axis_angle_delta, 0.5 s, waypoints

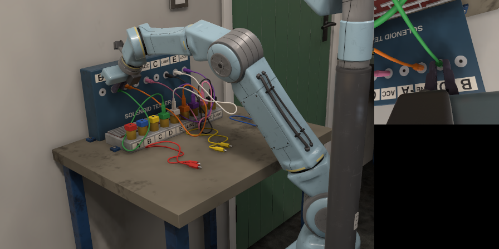R 708 94 158, 64 1 -77, -1 100 1, 11. Camera -374 836 504, 69 -64 -34, -69 -72 -5

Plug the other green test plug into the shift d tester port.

position: 0.0 0.1 0.1; rotation: -0.91 -0.08 0.40 0.1; gripper: 2.2
